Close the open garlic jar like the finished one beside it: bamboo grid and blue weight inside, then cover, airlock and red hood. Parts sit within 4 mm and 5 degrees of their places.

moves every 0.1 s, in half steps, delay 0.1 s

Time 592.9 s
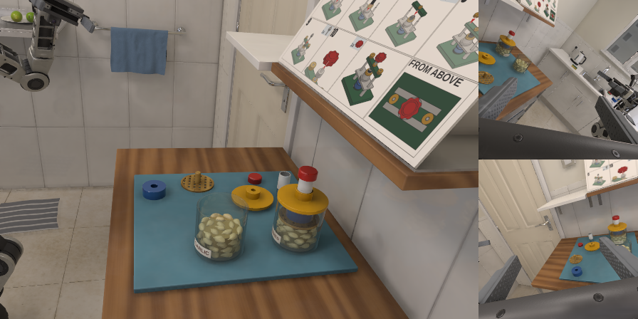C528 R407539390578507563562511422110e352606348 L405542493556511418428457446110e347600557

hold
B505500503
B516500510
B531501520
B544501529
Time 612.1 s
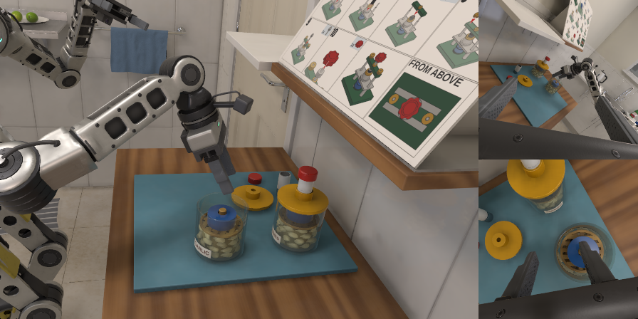C528 R510595409545589500499501400058e434577367 L435542519570511429439457433110e366600572

R517536599500480484500e513536543
R519542597502480486500
R520546590502480486500
R522548576500482486500
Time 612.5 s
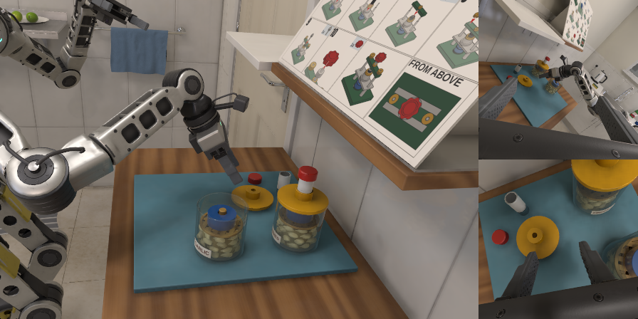C528 R513603431555583508514501401058e437584377 L435542519570511429439457433110e366599572

R522544552501490490500
R519536530502496496500
R511520513
hold
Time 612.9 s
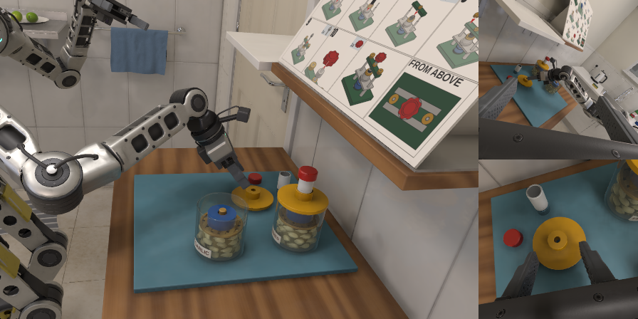C528 R518612441559580513521500402058e438588384 L435542519570511429439457433110e366599572

hold
hold
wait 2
R517520504
R531538507
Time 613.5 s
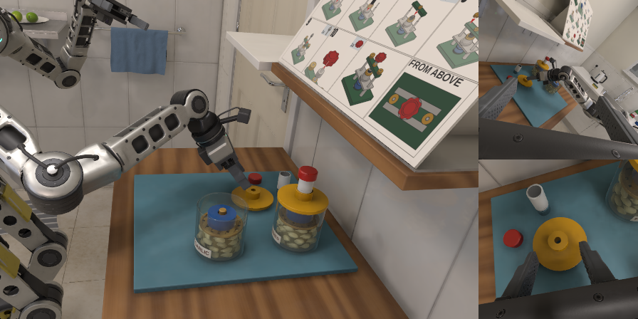C528 R518612441559580513521500402058e438589384 L435542519570511429439457434110e366599572

R529540507
R523530506
R514520502
R508510503
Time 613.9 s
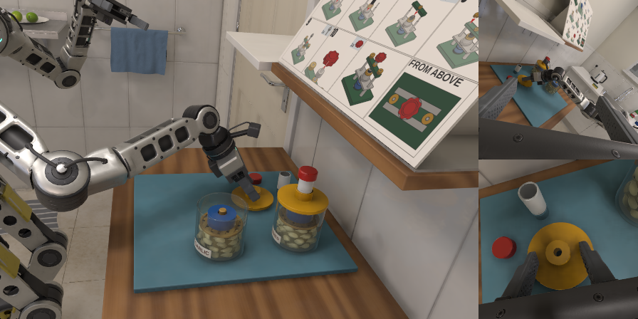C528 R524620443559580513521500402058e439590388 L435542519570511429439457433110e366599572

hold
hold
R500500498500500500460
R500502498500500500460
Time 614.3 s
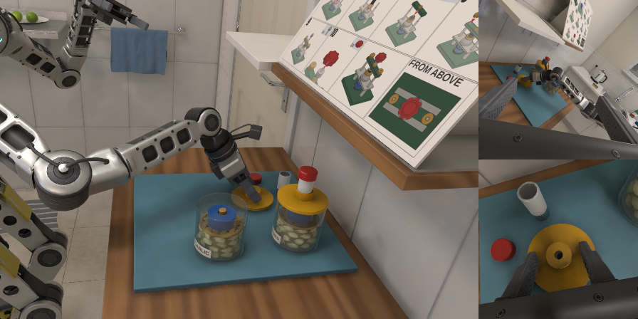C528 R525621443559580513521500402058e439590389 L435542519570511429439457434110e366599572

R500502500500500500460
R500500500500500500467
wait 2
R500478496500502500500
R497452490500506500500
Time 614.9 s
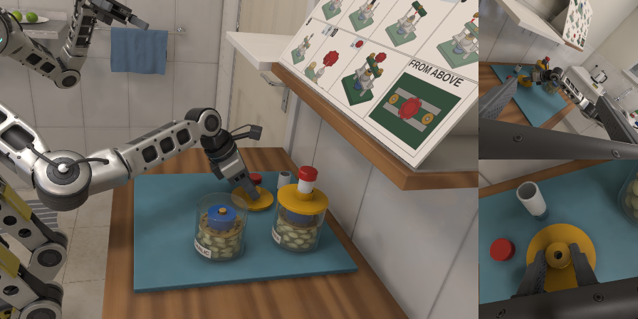C528 R525621443559580513521500402033e439590389 L435542519570511429439457434110e366600572

R491430473500512500500
R483418454500514500500
R477420436500516500500
R472430429500516500500
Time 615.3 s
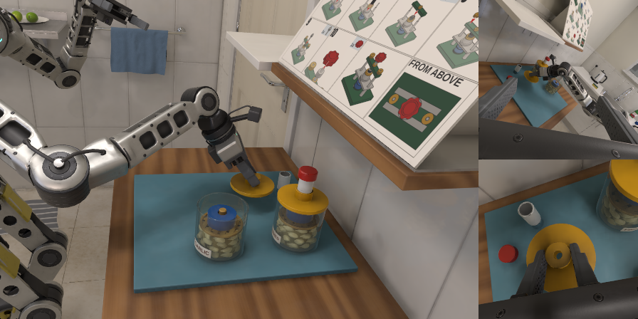C528 R522605435560580508512500401033e440584383 L435542519570511429439457434110e366600572

R469440421500516500500
R469446415500516500500
R466458409500516502500
R466470407500516502500
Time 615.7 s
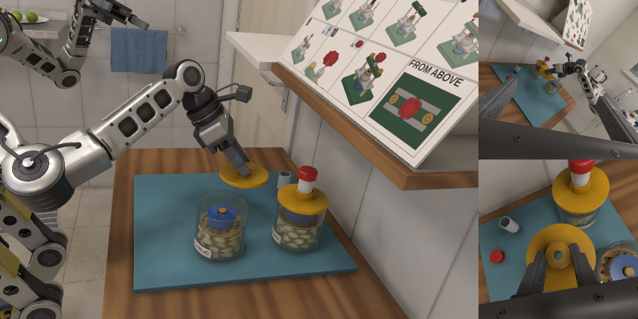C528 R516593420561580501501500400033e436580373 L435542519570511429439457434110e366600572

R466488413498514500500
R470506425498512500500
R481524452
R491532477
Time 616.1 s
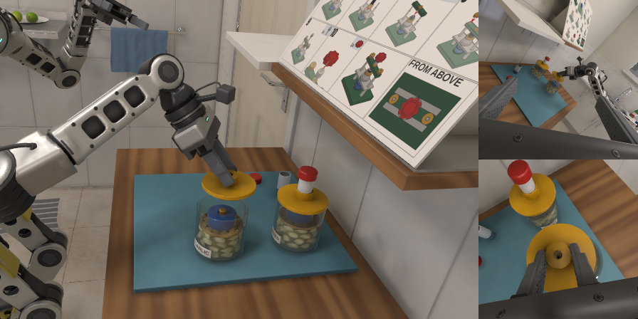C528 R509590400560580494490500400033e427576360 L435542519569511429439457434110e366600572

R499522492
R500506498
hold
hold
R500504500
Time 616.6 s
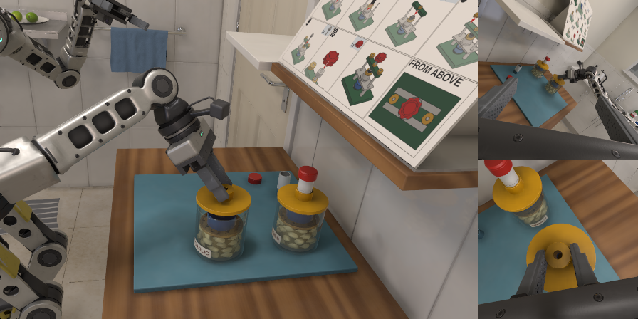C528 R508594397560580494490500401033e424576357 L435542519570511429439457434110e366599572

R500508500
R500514500
R500518500
R500512500
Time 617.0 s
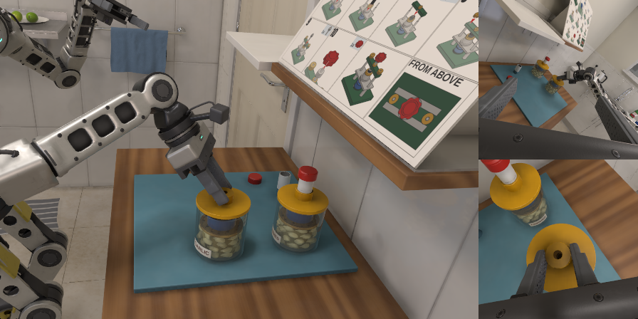C528 R508597397560580494490500401033e423577356 L435542519570511429439457434110e366599572

R500504500
hold
hold
R500502500500500500513
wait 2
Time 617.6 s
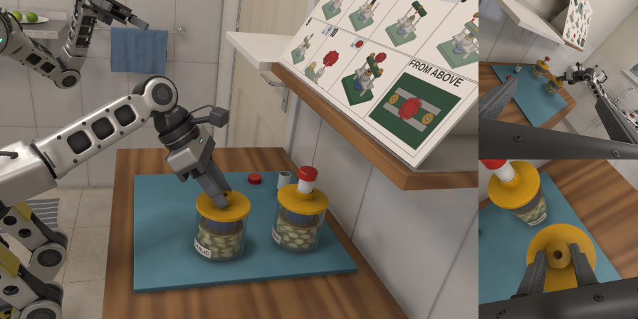C528 R508598397560580494490500401040e423577356 L435542519570511429439457434110e366599572

hold
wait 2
R500480500
R500464504
R508466521500498500500
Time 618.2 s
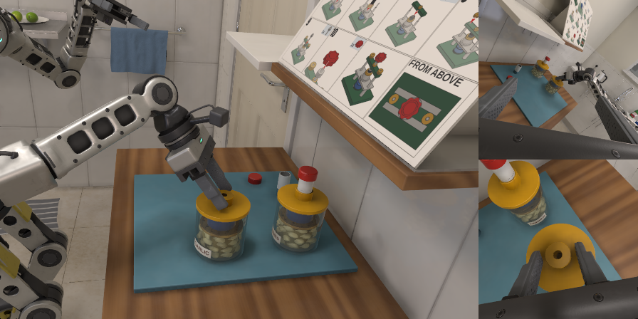C528 R508596397560580494490500401046e423577357 L435542519570511429439457434110e366600572

R516480540500492500506
R527494563500488498500
R535504583500486498500
R540510590500484498500
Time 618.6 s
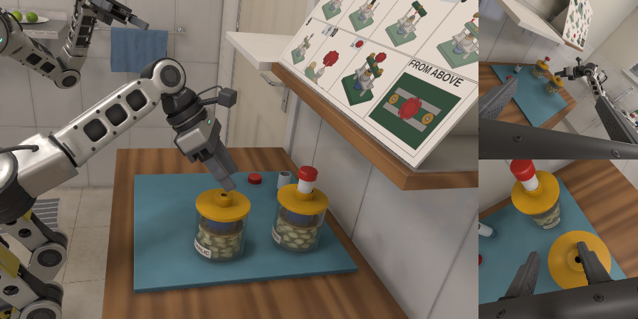C528 R511591406560580497495500400052e430578363 L435542519570511429439457433110e366599572

R542516590500482498500
R542520590502484498500
R542522588502484498500
R544526586500482498500
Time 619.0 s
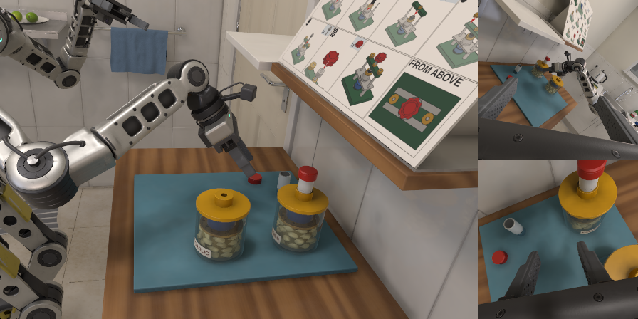C528 R520595426561579505507500400052e439581378 L435542519570511429439457433110e366599572

R545532582500484498500
R546536571502484496500
R545538559502486496500
R539538540500492498500
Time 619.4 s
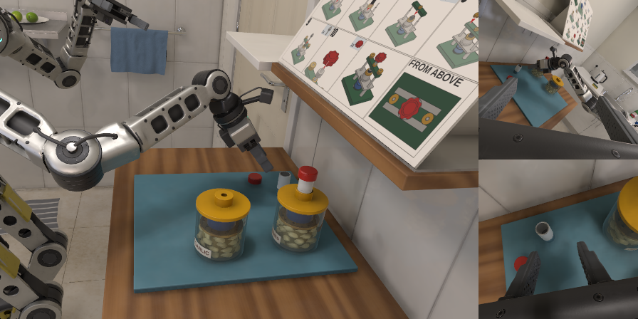C528 R530601444561578513520500402052e445581393 L435542519570511429439457433110e366599572

R530534521
R517520506
hold
hold
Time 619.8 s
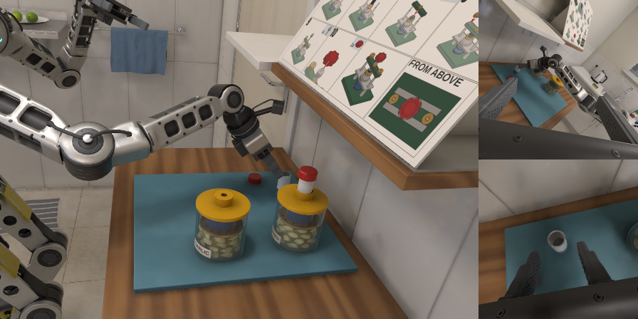C528 R537608450561578515524500403052e446581401 L435542519570511429439457433110e366599572

hold
hold
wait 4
R514520502
R529538507
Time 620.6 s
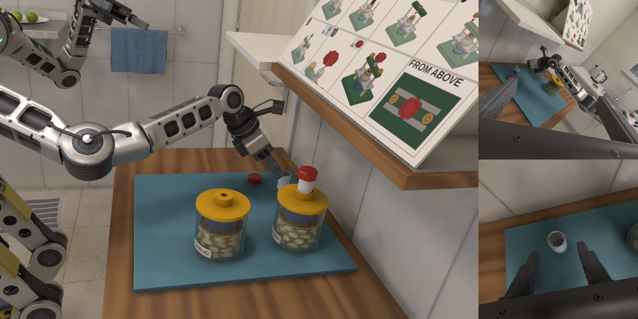C528 R537609450561578515524500403052e446581401 L435542519570511429439457434110e366600572

R529538511
R523528508
R514518502
R508510501
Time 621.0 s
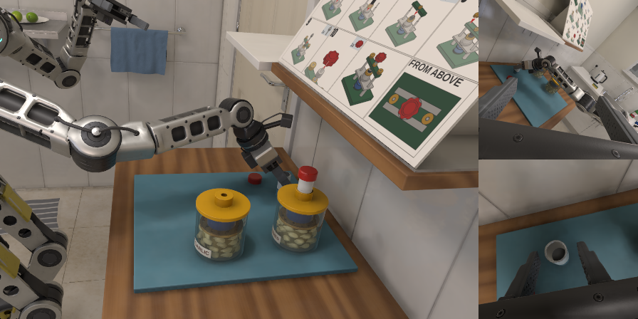C528 R543617452561578515524500403052e447581408 L435542519570511429439457433110e366599572

R504504502
hold
hold
R500500500500500500471
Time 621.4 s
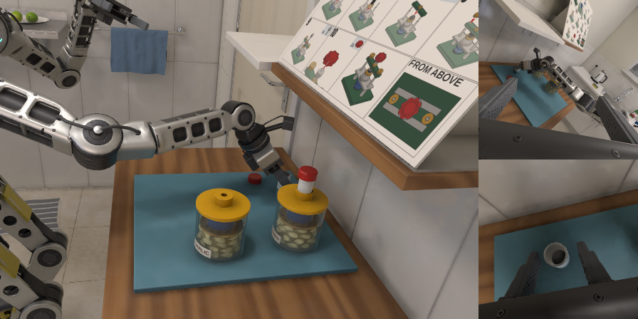C528 R544617452561578515524500403052e447580409 L435542519570511429439457434110e366599572

hold
hold
hold
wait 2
R500482500500500500492
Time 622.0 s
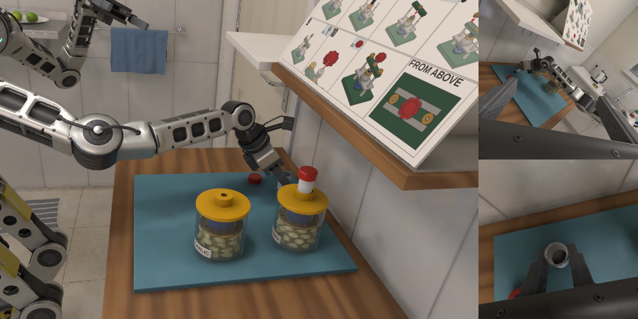C528 R544617452561578515524500403028e447580409 L435542519570511429439457434110e366599572

R498466498
R495458492500502500500
R490460483500504500500
R475460458500508500500
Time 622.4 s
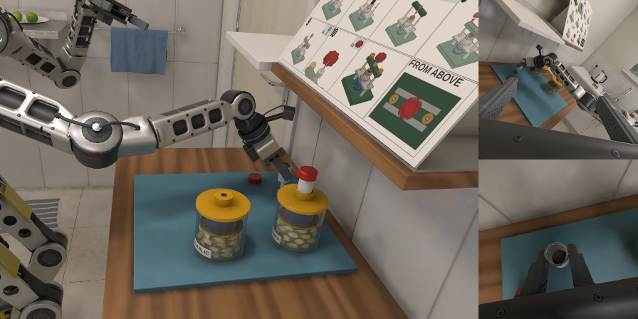C528 R543610451561578514523500403027e448579407 L435542519570511429439457434110e366599572

R459460434500512500500e484518429
R449460421500514502500
R447460419500516502500
R447458419500516500500
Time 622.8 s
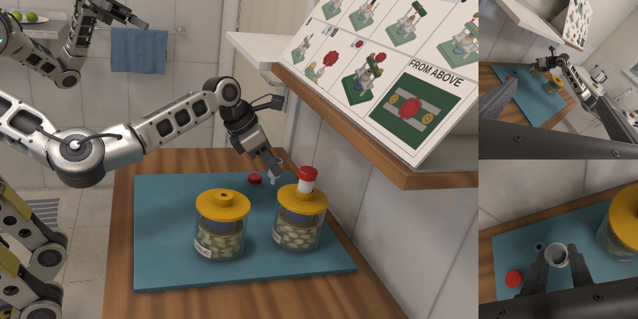C528 R534601436562578508514500401027e445581393 L435542519569511429439457434110e366600572

R447458419500516500500
R447458419500516502500
R449458419500516502500
R449456419500516502500
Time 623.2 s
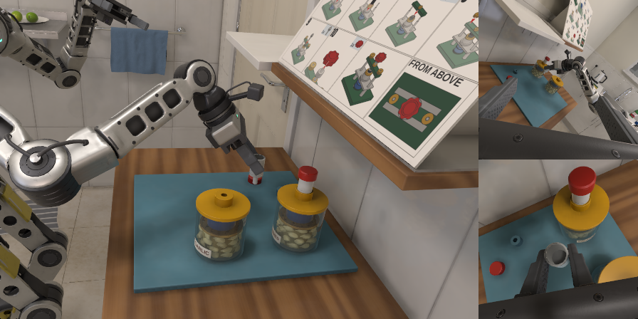C528 R522591419563577501501500400027e439580377 L435542519569511429439457434110e366600572

R449458419500516502500
R452466425500512500500
R457476436500510500500
R471496457
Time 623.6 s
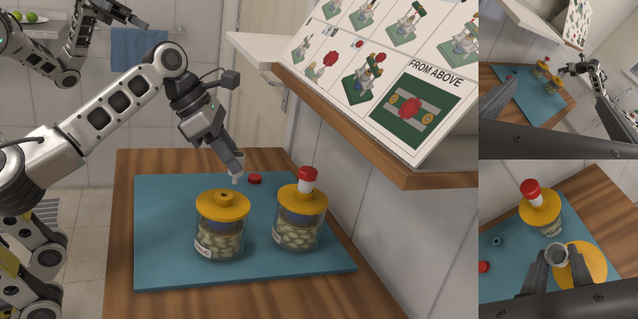C528 R511583402563577494491500400027e431576363 L435542519569511429439457434110e366600572

R485516477
R495514490
hold
R500500500
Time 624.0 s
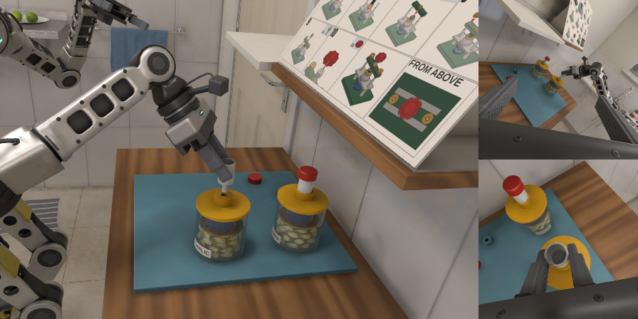C528 R508584397563578493489500401027e426574358 L435542519570511429439457434110e366600572

hold
R500502500
R500506500
R500508500
R500510500
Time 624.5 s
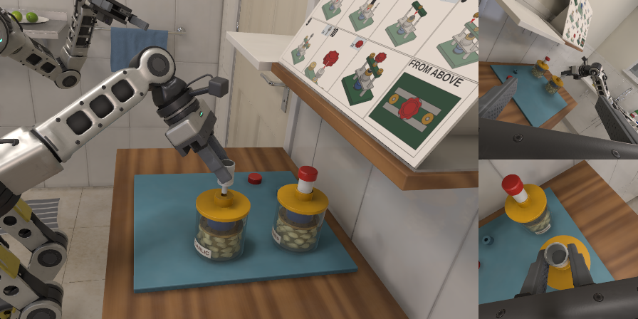C528 R508585397563578493489500401027e425574357 L435542519570511429439457434110e366600572

R500512500
R500508500
R500504500
hold
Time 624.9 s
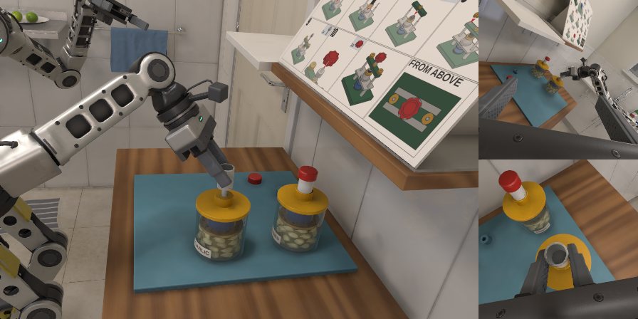C528 R508587397563578493489500401027e425575357 L435542519570511429439457434110e366600572

hold
R500514500
R500526500
R500522500
R500514500
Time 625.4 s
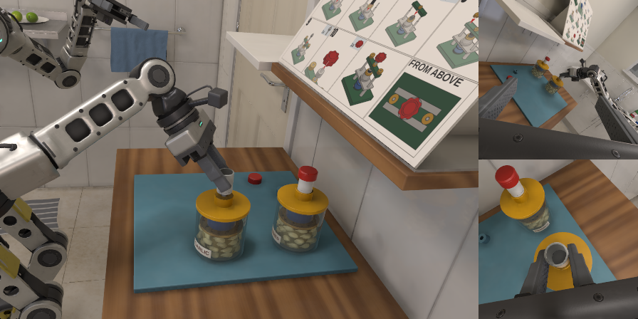C528 R508590397563578493490500401027e424575356 L435542519570511429439457434110e366600572

hold
hold
hold
hold
R500502500500500502515
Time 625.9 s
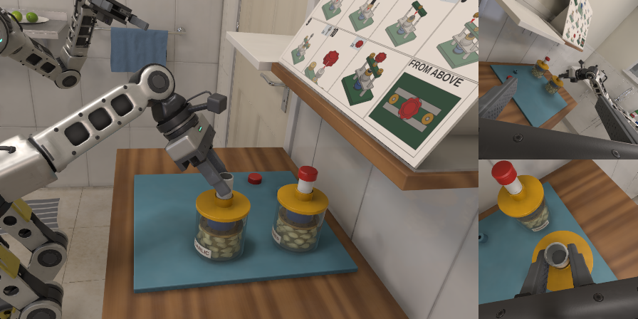C528 R508592397563578493489500401027e423576356 L435542519570511429439457434110e366600572

hold
hold
hold
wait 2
R500476500
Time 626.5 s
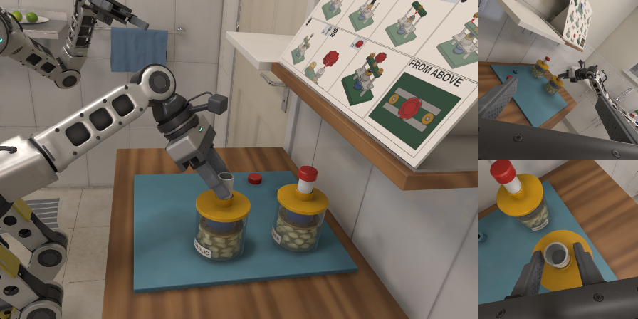C528 R508592397562578493489500401042e424576356 L435542519570511429439457434110e366600572

R500452502
R501446510500498500500
R503456524500494500514
R508474557500490500500
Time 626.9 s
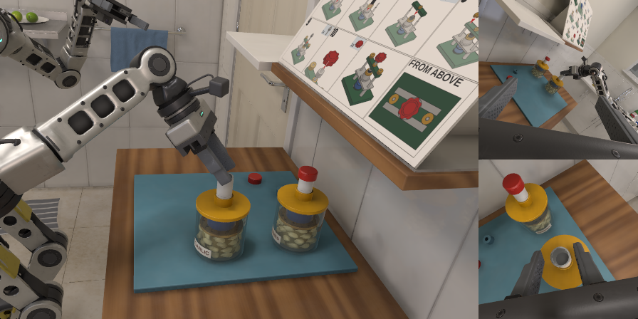C528 R508584398562578494490500400042e426574358 L435542519570511429439457434110e366600572

R514494589500484500500
R515512605500482500500
R515526605500482500500
R515538603500480500500
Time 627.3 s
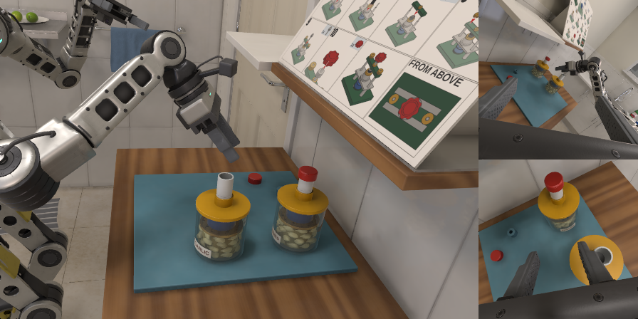C528 R511582418562578502503500400056e437577372 L435542519570511429439457433110e366600572

R515546601500480500500
R515552597500480500500
R516558593500480500500
R516564589500482502500
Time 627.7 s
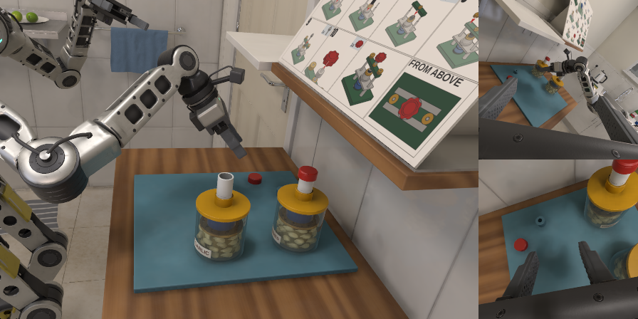C528 R514591438561579510516500401056e441581382 L435542519570511429439457433110e366600572

R517568583500482502500
R518572576500480500500
R520572568502482500500
R521564548502490500500
